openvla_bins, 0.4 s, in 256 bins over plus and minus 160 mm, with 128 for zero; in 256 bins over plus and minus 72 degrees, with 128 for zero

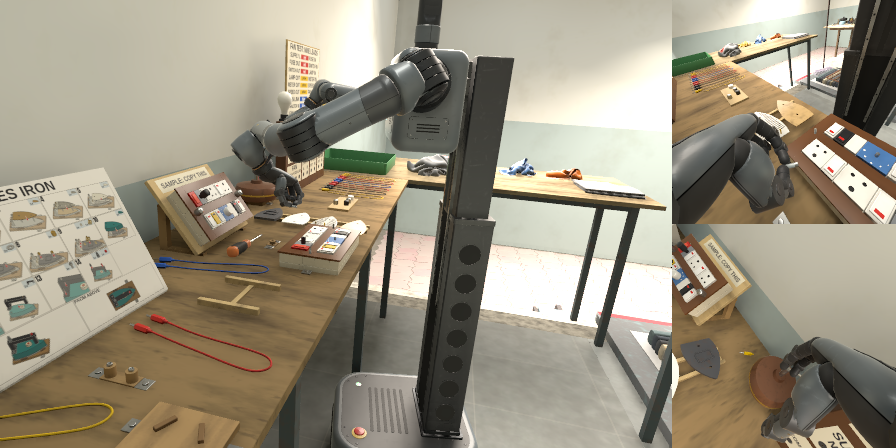R -156 -311 1668, -5 95 29, -99 -1 -15, 71, tips 16 3 124, 28 91 125, 6 91 125, -13 40 66. L -128 -50 1321, 28 96 -2, -55 14 -82, 0, tips 17 -35 107, 24 -51 109, 6 -44 68, -13 -41 61. Base. Camera 463, 6 -95 -30

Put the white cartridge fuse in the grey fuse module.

128 128 128 128 128 128 190 128 128 128 128 128 128 128 128 128 128 128 128 138 136 94 161 134 157 0 128 128 128 128 128 128 128 128 128 128 128 128 128 128 128
